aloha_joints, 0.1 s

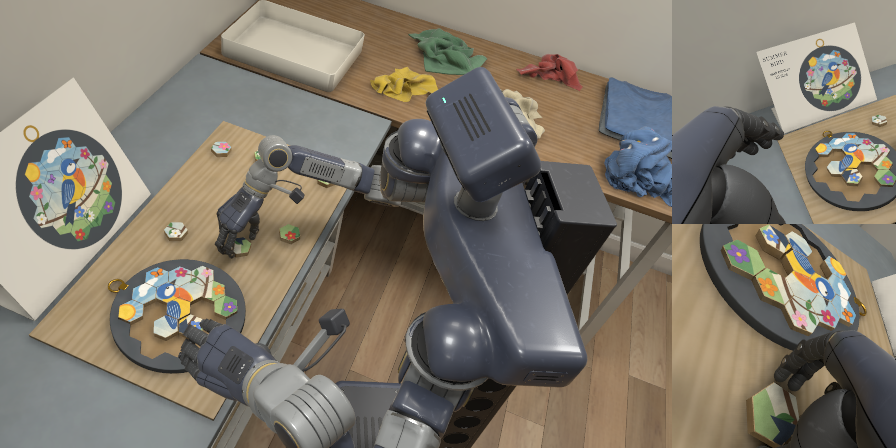R joints 86 42 -78 106 68 -81 -38, 414 -272 32, 0 0 -100, 68 73 0, 58, tips 15 9 125, 24 81 126, 6 82 126, -10 41 66, -21 39 59. L joints 62 76 -23 108 105 -102 28, 377 216 385, -2 -50 -87, -89 41 -21, 96, tips 15 12 123, 21 -106 124, 4 -106 125, -13 -107 122, -28 -104 102. Torso joints 529. Base. Camera 345 646 1122, -11 -67 -73, -99 2 13
[1.084, 1.321, -0.408, 1.877, 1.832, -1.778, 0.495, 1.00, 0.015, 0.012, 0.123, 0.021, -0.106, 0.124, 0.004, -0.106, 0.125, -0.013, -0.107, 0.122, -0.028, -0.104, 0.102, 1.509, 0.740, -1.368, 1.856, 1.187, -1.413, -0.670, 0.60, 0.015, 0.009, 0.125, 0.024, 0.081, 0.126, 0.006, 0.082, 0.126, -0.010, 0.041, 0.066, -0.021, 0.039, 0.059, 0.529, 0.000, 0.000, 0.000]

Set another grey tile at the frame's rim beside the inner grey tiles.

[1.084, 1.321, -0.408, 1.877, 1.832, -1.778, 0.495, 1.00, 0.015, 0.012, 0.123, 0.021, -0.106, 0.124, 0.004, -0.106, 0.125, -0.013, -0.107, 0.122, -0.028, -0.104, 0.102, 1.517, 0.731, -1.377, 1.854, 1.180, -1.408, -0.679, 0.45, 0.015, 0.018, 0.125, 0.024, 0.076, 0.126, 0.006, 0.076, 0.126, -0.010, 0.041, 0.066, -0.021, 0.039, 0.059, 0.529, 0.000, 0.000, 0.000]
